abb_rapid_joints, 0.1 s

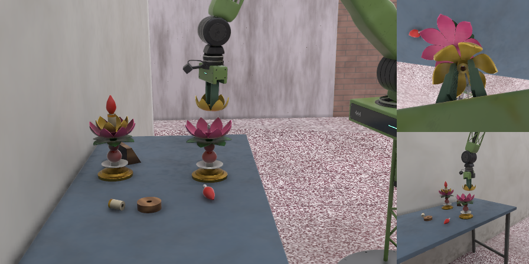R joints 3 33 121 -1 23 -12, 726 -41 978, 4 -1 -100, 16 -99 2, 22. Torso joints 678. Base. Camera 1171 1495 1333, -24 -93 -26, -97 26 -2
MoveAbsJ [3.4,32.9,121.2,-1.0,23.4,-11.7], vmax, fine, tool0;
g_MoveTo 22.2;
Set_torso [678.0];
Set_base [0.0,0.0,0.0];

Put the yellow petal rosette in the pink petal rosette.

MoveAbsJ [1.2,35.0,118.8,-1.1,25.6,-11.5], vmax, fine, tool0;
g_MoveTo 17.7;
